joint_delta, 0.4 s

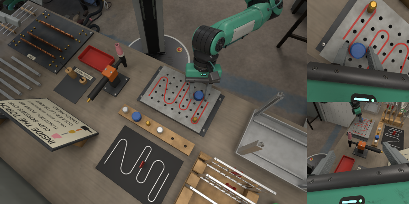R joints 7 57 22 126 -63 82 -49, 429 -307 1131, 24 85 -46, 96 -15 22, 110. L joints 38 36 -45 111 -144 91 42, 604 191 856, 41 -5 -91, -12 -99 0, 43. Torso joints 633. Camera 878 67 1454, -39 -7 -92, 3 100 -9

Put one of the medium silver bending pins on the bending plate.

L506500502504505509501503
